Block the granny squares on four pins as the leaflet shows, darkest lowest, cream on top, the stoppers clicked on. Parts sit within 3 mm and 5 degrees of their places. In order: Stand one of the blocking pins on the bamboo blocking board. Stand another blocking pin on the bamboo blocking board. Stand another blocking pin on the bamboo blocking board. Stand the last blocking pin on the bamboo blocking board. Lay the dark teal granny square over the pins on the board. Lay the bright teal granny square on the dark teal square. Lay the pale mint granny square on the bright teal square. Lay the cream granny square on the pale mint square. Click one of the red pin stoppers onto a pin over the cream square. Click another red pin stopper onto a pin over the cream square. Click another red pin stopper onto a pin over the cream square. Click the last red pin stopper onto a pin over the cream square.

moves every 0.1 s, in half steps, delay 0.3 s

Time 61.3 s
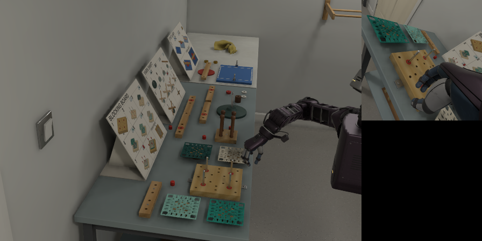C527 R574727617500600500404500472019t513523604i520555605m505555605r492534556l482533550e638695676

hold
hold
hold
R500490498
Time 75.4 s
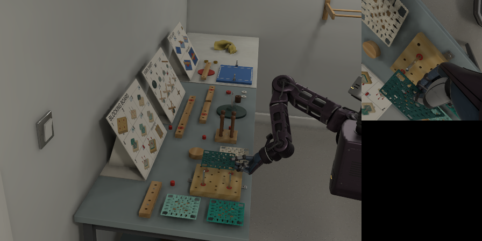C527 R554721610401498513499600507001t513532605i519546606m505545606r491535547l482535543e604662653

R502518498504506494500e483492477
R502520498e483498475
R502522498502502498500
R502520498
R500520498500500496500
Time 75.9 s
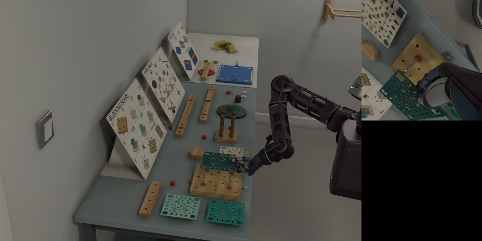C527 R554723610401500515501600508001t513532605i519546606m505545606r491535547l482535543e602661651

R500520498498500490500
R500520498497500482500
R500520498497500474500
R498520498495500470500
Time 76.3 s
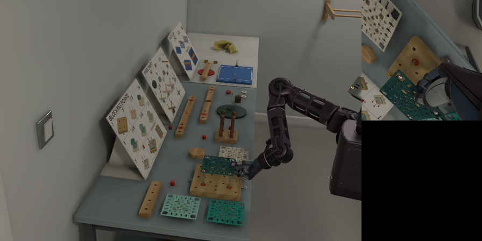C527 R555727610401501516503600509001t513532605i519546606m505545606r491535547l482535543e600664649

R498516498495500476500t500513496r500501500
R498510498497500482500
hold
hold
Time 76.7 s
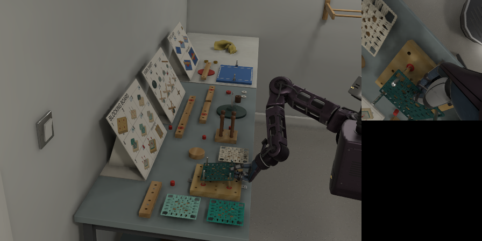C527 R554733610403518516519598507001t513532605i519546606m505545606r491535547l482535543e601662649

hold
R500498498496502496500t500507498i500497499m500496498
R498498498492502490500t500499500i500499500m500499500
R496498498489502483500t500498500i500502500m500502500e513496515
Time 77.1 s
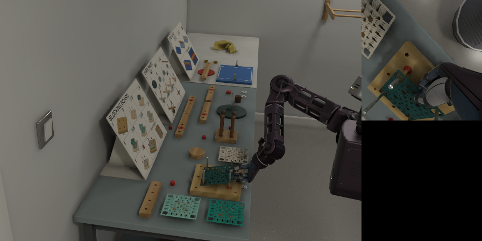C527 R554734610405526515527596505001t513532605i519546606m505545606r491536547l482535543e601660649

R496500498485504477500t500496500i500504500m500504500e517502523
R498500498485504471500t500493499i500509499m500510499r500500501l500500501
R498500498488502467500t500494499i500506499m500508499r500500503l500499503
R498500498492500466500t500497500i500504500m500504500r500499503
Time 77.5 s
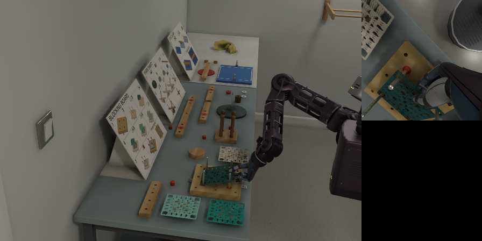C527 R554734610407533515533594500003t513530605i520547606m506546606r491536547l482535543e602659651

R498500498494500466500r500498505l501499504
R500502498495500470500m500499500r500498504l500500503
R504502496495500474500i500499500r500500503
R512504495497500478500r500500502l500500501
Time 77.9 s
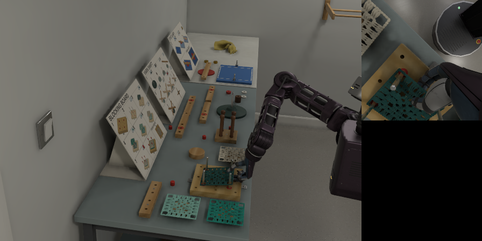C527 R554735610417553513553585492017t512524604i520554605m506554605r491536550l482534545e604657652

R516504495497500480500r500500502l500500501
R516504495499500484500
R512502497498500490500
hold
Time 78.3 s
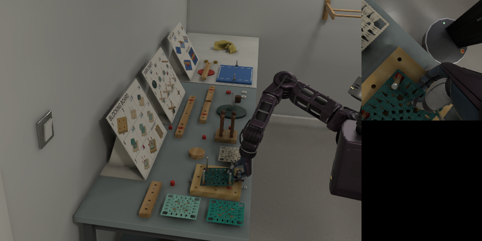C527 R555736609428569511568572489016t513525605i520554606m506554605r492534554l481534548e603657651

R498502498500500498500m499501500
R494502500m499502500
R492500500
R494500500
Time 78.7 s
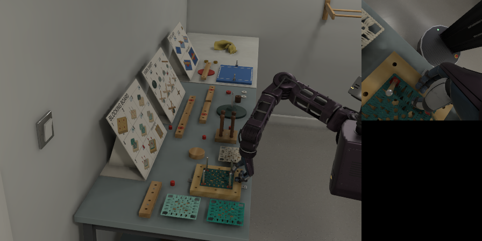C527 R557737609434575510574567488016t513525605i520553605m506553605r492534555l481534549e603658651

hold
R498502498
Rm501502501
hold
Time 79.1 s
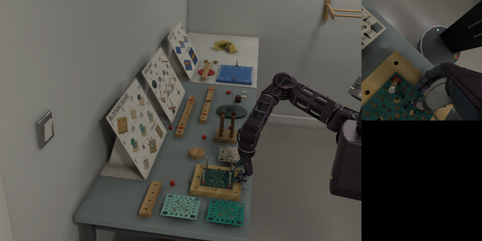C527 R556737609435575510574566488016t513525605i520553605m505553605r492534555l481534549e603658650

R506496496502500504500t500498500i500502500m501505502
R516488495502502508500m500505501
R525480483502502510500m500505501
R528476465503500512500m500501500
R523480437504500510500m500498500e482472461
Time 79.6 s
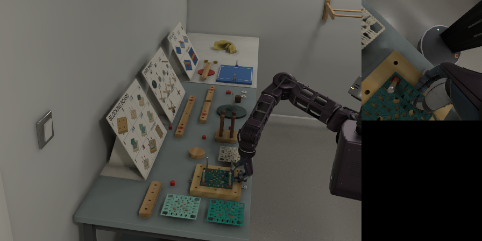C527 R557737609433574510573567489018t513524605i520554605m506555606r492534555l481534549e603658650

R512488412502500508500m500498499e465480438
R505494396e456490422
R503496392500500504500e456494414
R503496390500500504500
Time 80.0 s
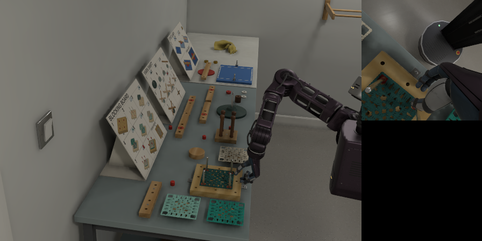C527 R561732600428569512568573489021t512523605i520555605m505557606r492534555l481534549e602654647

R503498392500500504500
R503498392500498504500e468516412
R503498400500498504500e471532427
R504496418500500504500e475546443
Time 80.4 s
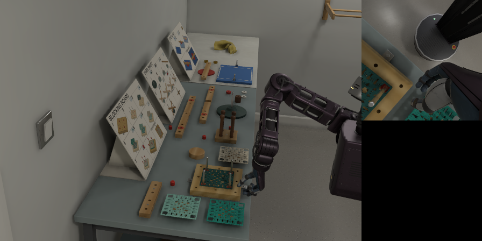C527 R562732579426566512566575489020t512523605i520555605m505556605r492534555l481534549e593652630

R503498442e482544465
R502498466500500502500e489530481
Re494518492
hold
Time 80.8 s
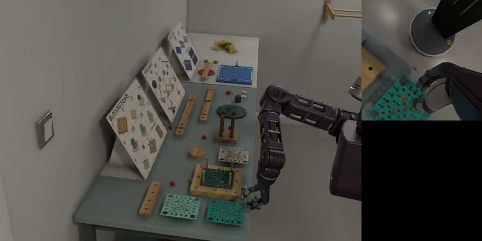C527 R562731560425565513564576490020t512523605i520555605m505556605r492534555l481534549e587658615

R500500500
hold
R500502498
R498514500e496520504
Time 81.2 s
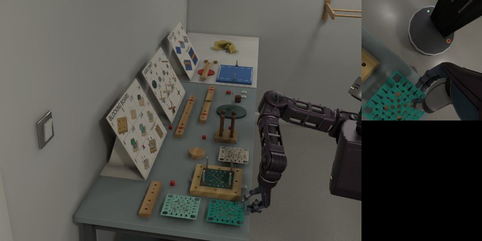C527 R562731557425564513564576490020t512523605i520555605m505556605r492534555l481534549e586662612

R498528500e492544506
R498534502e492554510
R498532500e494554508
R498530500e496546504
R496526500e498538506
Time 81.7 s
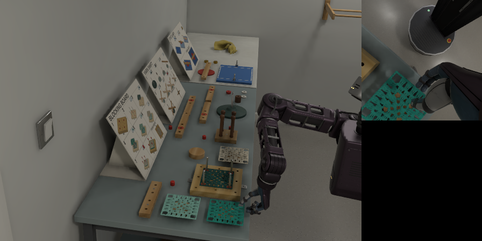C527 R562734557425564512564576490020t512523605i520555605m505556605r492534555l481534549e585666613

R488518501e500528508
R480510503e500526506
R476504503
R476500503500498504500
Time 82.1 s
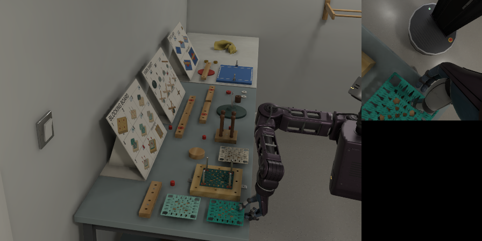C527 R561740557425564512564576490020t512523605i520555605m505556605r492534555l481534549e584676614

R484498501502498510500
R496492500503500518500
R504488498505500528500
R508486498504500534500
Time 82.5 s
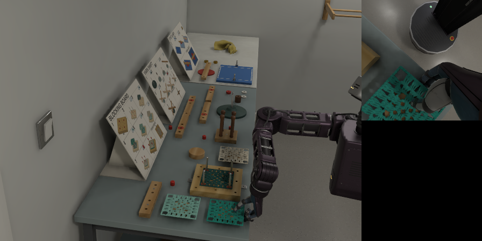C527 R556742558424564512563577490020t512523605i520555605m505556605r492534555l481534549e584679615

R508484498506500534500
R506486498506500532500e499472476
R504488498505500526500e499468474
R504492498503500516500e501474478
